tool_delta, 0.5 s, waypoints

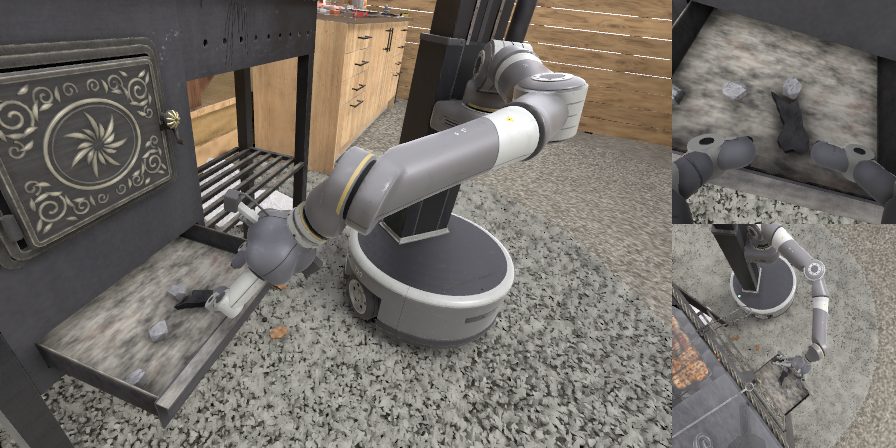R -136 386 412, -67 73 18, 14 -11 98, 46, tips 0 -36 158, 30 124 157, 0 33 160, -30 124 157. Camera 470, 5 54 84, 100 -10 0

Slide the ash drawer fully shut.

R414513465492521522501t500500501i500501500m500500500r500501500
